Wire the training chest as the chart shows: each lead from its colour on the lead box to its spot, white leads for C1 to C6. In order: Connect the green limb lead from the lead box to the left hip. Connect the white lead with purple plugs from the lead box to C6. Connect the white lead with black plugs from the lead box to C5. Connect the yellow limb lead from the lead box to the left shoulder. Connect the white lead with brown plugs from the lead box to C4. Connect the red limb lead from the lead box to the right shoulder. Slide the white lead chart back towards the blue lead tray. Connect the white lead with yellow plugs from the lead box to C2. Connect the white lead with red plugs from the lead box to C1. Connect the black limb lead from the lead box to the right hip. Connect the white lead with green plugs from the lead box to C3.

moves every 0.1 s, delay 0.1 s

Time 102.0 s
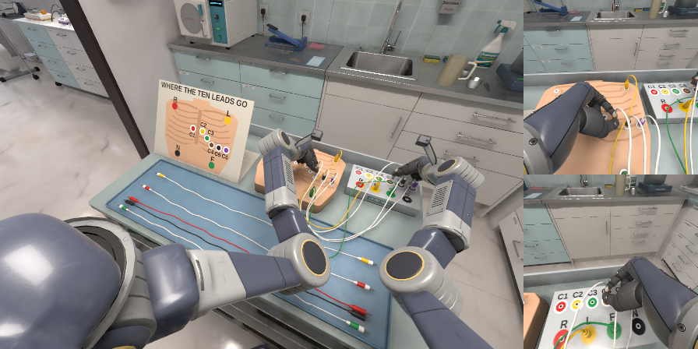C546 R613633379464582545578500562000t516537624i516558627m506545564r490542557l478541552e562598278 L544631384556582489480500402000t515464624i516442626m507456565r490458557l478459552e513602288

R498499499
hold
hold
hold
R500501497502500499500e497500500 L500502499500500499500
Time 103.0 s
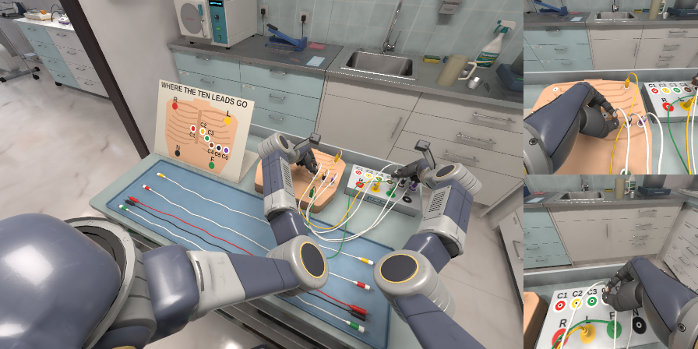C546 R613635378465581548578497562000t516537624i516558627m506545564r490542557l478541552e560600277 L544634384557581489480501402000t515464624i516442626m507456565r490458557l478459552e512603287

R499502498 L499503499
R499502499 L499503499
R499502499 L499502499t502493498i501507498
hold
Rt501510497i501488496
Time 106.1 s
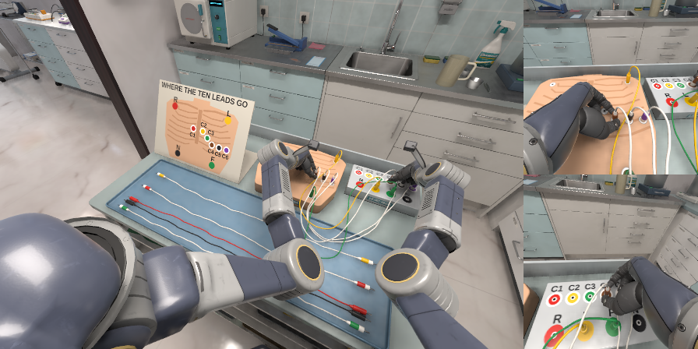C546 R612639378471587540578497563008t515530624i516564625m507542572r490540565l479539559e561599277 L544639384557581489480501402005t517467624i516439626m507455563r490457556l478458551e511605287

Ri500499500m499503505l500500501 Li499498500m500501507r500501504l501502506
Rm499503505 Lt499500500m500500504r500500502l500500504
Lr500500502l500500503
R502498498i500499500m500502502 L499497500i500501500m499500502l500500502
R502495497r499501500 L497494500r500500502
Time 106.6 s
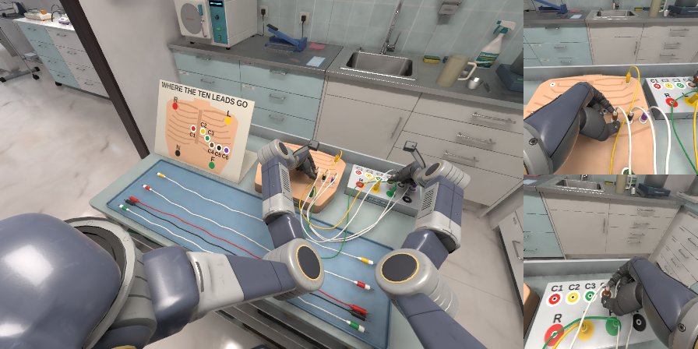C546 R612639378471587540578497563009t515530624i515564625m506544577r490540568l478539560e561599277 L544639384557581489480501402008t515469624i515436626m507457570r490459562l478460557e511605287

R501489494r499501499 L491488499m500500502r500500502
R499484489 L483483499500500501500m500500502r500500502l501500501
R492480484498499498500m500500499r500500499 L471480497502501506500m500500502r500500502e500495507
R483480480496497494500t500503500i500497500m500498496r501500499 L461480495504503511500t499497500i500503500m500499502r500501502l501501501e499498506
R475481476494496492500t500503499i500497499r501500498 L455484493504503513500t500497500i501505499e495503507
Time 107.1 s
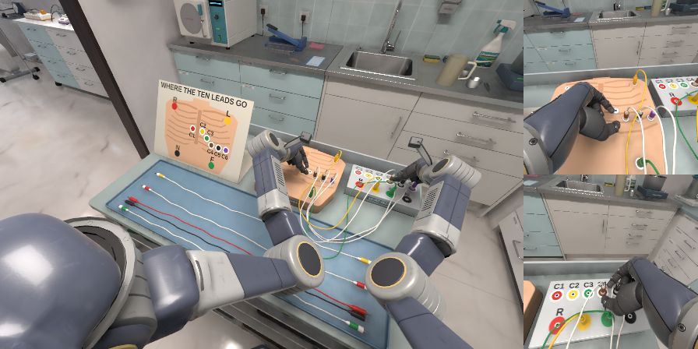C546 R610631373473588538577496563009t515530624i515563625m506545578r490540567l478539560e556602276 L533631383552585491479502402007t515469624i515437626m506457573r490459565l479460559e511604288

R471484473492496491500t500502500i500498500r500500499 L450489493504502513500t500498500i500503500e492506507
R469487472492497491500t500502500i500498500 L449492492504503512500t500498499i500504499e490506507
R468490471493497492500t501505499i501495499m500500497r500500498l501501498 L450495492503503511500t501494498i501507498m500500498r500499498l500500498e489507508
R468492471493496493500t499500500i500500501m500500499r500499500l501500500 L450497491503502511500t500500501i500499500m500500501r500499500l500499500e488508509
R469494470493496493500t500504499i500497499m500500499r500500499l500500499 L449498491503502510500t500502501m500500501r500500501l500500501
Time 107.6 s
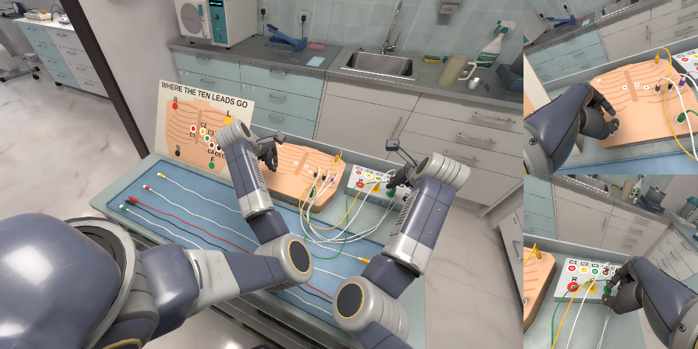C546 R595625357486596525572493569000t516535623i516557624m506544573r490540565l479539559e543610270 L506627380531595496474504403000t516464623i516445624m507456573r490460565l479461559e507607291

R469495470493497493500t500499500i500501500m500500501r500500501l500500501 L449498491503502510500l500500501
R468496469493497493500t500499501i500502500m500500501 L450499491503502510500
R469497469494497493500e484512481 L450501490503502509500
R470499468494497493500 L450501490503502509500
R470500468493497493500 L450501491503502509500e483506510
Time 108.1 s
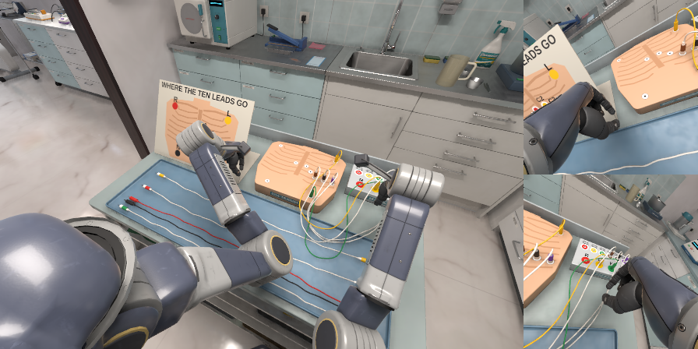C546 R578623341498599514567491573002t515534624i516559625m506544574r490540566l479539560e533619259 L477627376513599501470505405003t515467624i516440625m507456574r490460566l478461560e499613295

R471501467493497493500 L450502491503502509500e483505510
R473502467493497493500 L450503490503502510500e481506509
R473504466493496493500 L450504490503502510500e480507509
R474505465493496493500 L450504491503501509500
R475506465493497493500 L450505490503501509500
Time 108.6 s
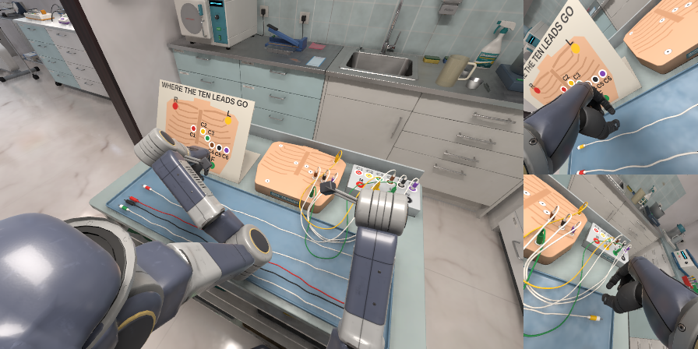C546 R564624322512599502561491579003t515534624i516560625m506544574r490540566l479539560e530627246 L448628372495600507465505406003t515467624i516440625m507456574r490460566l478461560e489616301

R477507464493497492500 L451505490503502510500
R479509463492496491500 L451506491504502511500
R481512463491496491500 L451507491504502511500e480505503
R483514463491496490500 L451508491504502511500e481504503
R487516465491496489500 L452510492504502512500e480506500
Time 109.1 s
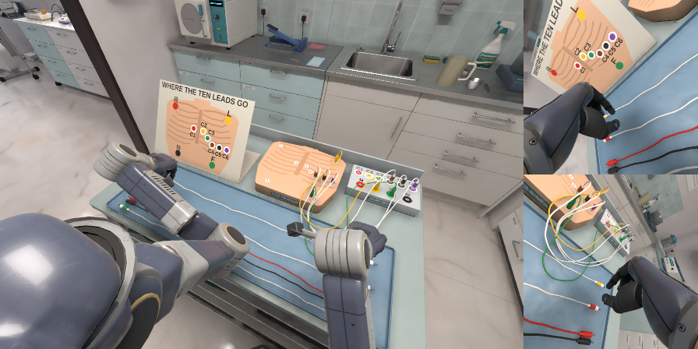C546 R553629302528595489555493584003t515534624i516560625m506544574r490540566l479539560e533633231 L419632368476596514461504408003t515467624i516440625m507456574r490460566l478461560e476620304

R492517467491496489500 L453511492505502513500e481508496
R496518472490496490500 L458512493505502514500e485509493
R499518477490496490500 L465513495505503514500e489510489
R502517484491496490500 L474514497505503514500
R504515490492496491500 L482514499504502513500
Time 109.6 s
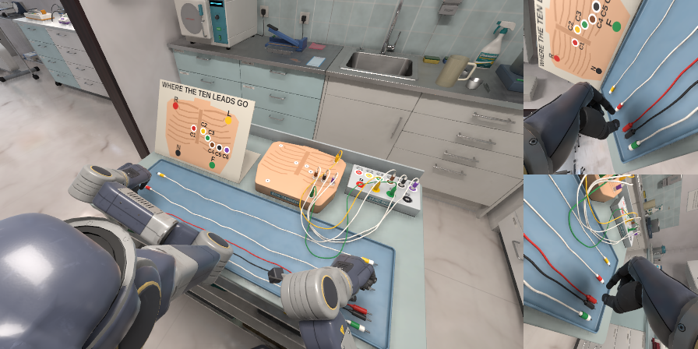C546 R550638287548585477547498588003t515534624i516560625m506544574r490540566l479539560e542637218 L395639365454586524456502410003t515467624i516440625m507456574r490460566l478461560e467624302

R504509494 L491508500503501508500
R501503497499499499500
R500500499 L501499499
R500500499500500500500
hold
hold
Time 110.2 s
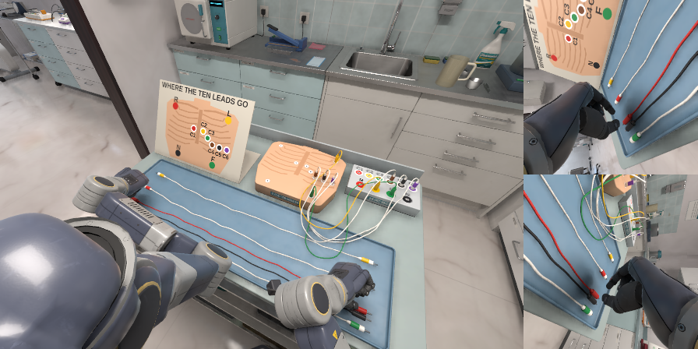C546 R551642285554580473544500590003t515534624i516560625m506544574r490540566l479539560e545637216 L392642366447580527455500411003t515467624i516440625m507456574r490460566l478461560e466627297

R501500499 L501499498
L502499498
hold
hold
hold
R504509499498500495500 L498508502502500505500
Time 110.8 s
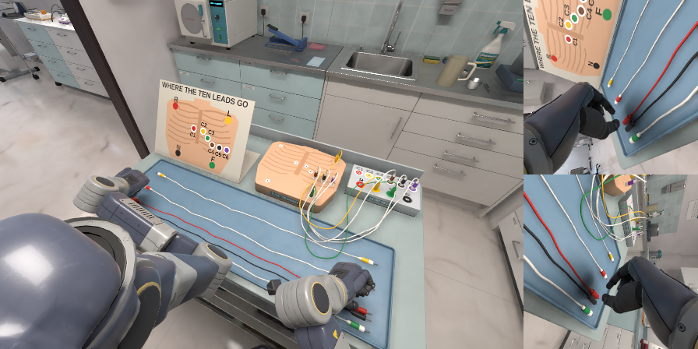C546 R551642285554580473544500590003t515534624i516560625m506544574r490540566l479539560e545637215 L392642365447580527455500411003t515467624i516440625m507456574r490460566l478461560e466628296

R508518499496500490500 L496517504505500510500
R507519498495500489500 L497518503506500511500
R504515498495499490500 L498514502506500511500
R502512499495499490500 L499512500505500510500
R500510500496500491500 L501510499504500508500
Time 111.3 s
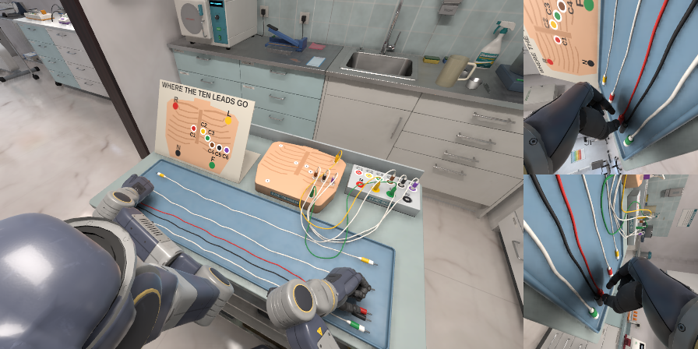C546 R554650285567567468543500590003t515534624i516560625m506544574r490540566l479539560e547637214 L390650368434567533455500411003t515467624i516440625m507456574r490460566l478461560e467633285

R500508502 L502507501503500505500
R502506504t501499500 L503505503
R503503505 L503504505e503499504
R503503504 L503502505e504498505
Rt501501500i499503501
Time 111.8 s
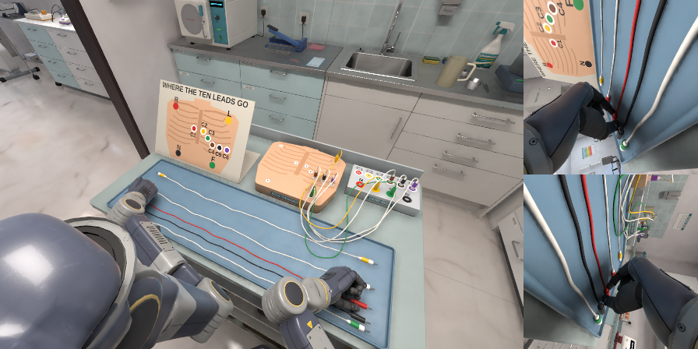C546 R555652287571562466544499590003t514532625i516557624m506544574r490540566l479539560e546637216 L391652370429561536455500411003t515467624i516442625m507456574r490460566l478461560e468634279

Ri499505502 L501502500
Rt501502500 L501502499t501499500i500497501
Rt501504499i499503501r500500499l500500499 Lt500495500i500503501
Rm500500499r500500498
R501500500499500500500t501504499i500501500m500500498l500500498 L501499500t500497500
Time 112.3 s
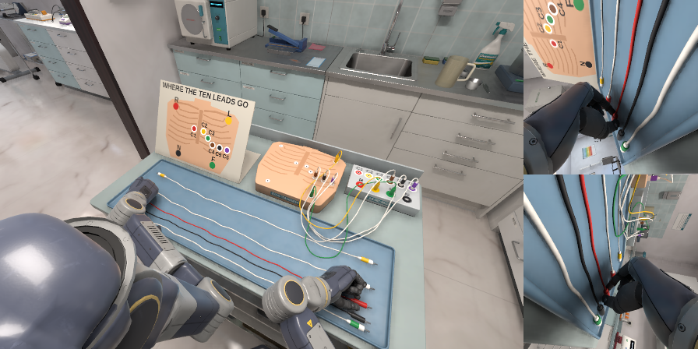C546 R555652288571562466544499590002t514533625i516557625m506544574r490540566l479539559e545637216 L391652370429561536455501411001t515466625i516442626m507456574r490460566l478461560e468634279

R501493500499500499500 L501493500500500501500t501498499i501502499m500500499r500500499l501500499
R502489503499500499500 L503488502501500502500m500500498r500500498
R504489507499501498500t500502500i500499500m500500499r500500499 L505488506501500502500l500500498
R506493510499501498500 L507492511501500502500i500502499m500500498r500500498
R507497514 L509496514
